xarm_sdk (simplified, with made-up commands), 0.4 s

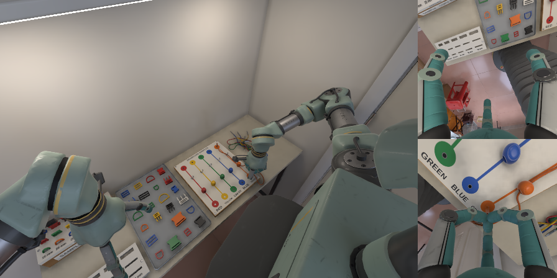R 305 -347 800, 1 0 -100, 22 -98 0, 0, tips 0 -9 132, 8 4 131, -4 4 132. L 404 172 1070, 0 0 -100, 0 -100 0, 142, tips 0 82 147, 71 -41 147, -71 -41 147. Base. Camera 159 149 1537, 43 -54 -73, -78 -62 -1
right.set_servo_cartesian([304.7, -347.2, 799.9, 179.9, -0.4, 12.5])
right.set_gripper_position(0)
right.move_thumb(0.0, -9.0, 131.6)
right.move_index(7.8, 4.2, 130.8)
right.move_middle(-4.2, 3.6, 132.0)
left.set_servo_cartesian([404.5, 171.6, 1070.4, -180.0, 0.1, 0.0])
left.set_gripper_position(850)
left.move_thumb(0.0, 82.0, 146.6)
left.move_index(71.1, -41.1, 146.5)
left.move_middle(-71.1, -41.0, 146.5)
base.move(0.0, 0.0, 0.0)

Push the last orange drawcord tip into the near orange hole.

right.set_servo_cartesian([305.2, -348.6, 806.4, 179.8, -0.2, 12.6])
right.set_gripper_position(117)
right.move_thumb(0.0, -17.0, 132.7)
right.move_index(15.7, 8.9, 132.8)
right.move_middle(-15.0, 8.9, 132.6)
left.set_servo_cartesian([405.0, 170.6, 1070.4, -179.9, 0.2, 0.0])
